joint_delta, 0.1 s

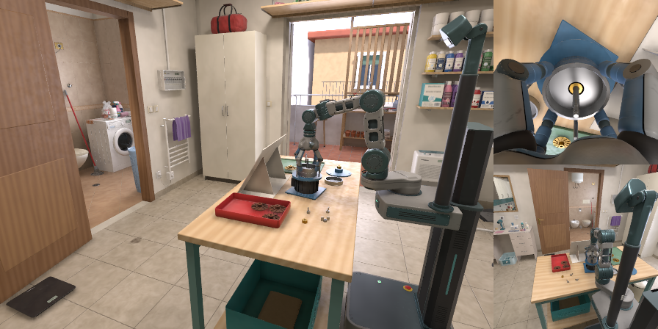R joints -31 41 2 112 0 66 18, 519 35 148, 0 0 -100, 89 -45 0, 95, tips 0 -56 157, 58 0 157, 0 58 157, -57 0 157. Torso joints 580. Base. Camera 291 1434 585, 36 -88 -29, -93 -38 -1

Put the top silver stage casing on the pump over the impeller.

R502500502500499500500504t500497500i503500500m500503500r497500500 B500500500
